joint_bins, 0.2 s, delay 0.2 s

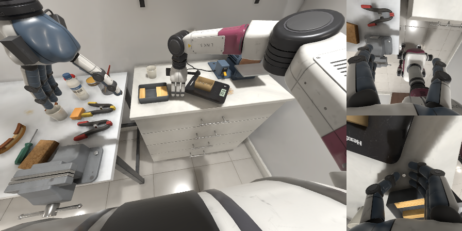R joints 120 17 68 68 106 75 58, 709 -107 18, 0 1 -100, -98 19 0, 18, tips 0 -18 145, 23 17 146, 0 17 146, -23 17 146. L joints 170 37 54 116 -48 -78 149, 489 169 240, 0 0 -100, 0 -100 0, 126, tips 0 76 145, 23 -74 147, 0 -74 147, -23 -74 147. Torso joints 101. Camera 246 -11 427, 60 -9 -79, -15 -99 0

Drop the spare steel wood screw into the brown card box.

128 128 128 128 128 128 128 18 128 129 128 128 128 128 128 127 128 128 127 128 128 128 128 128 128 128 128 255 128 128 128 128 128 128 128 128 128 128 128 128 128
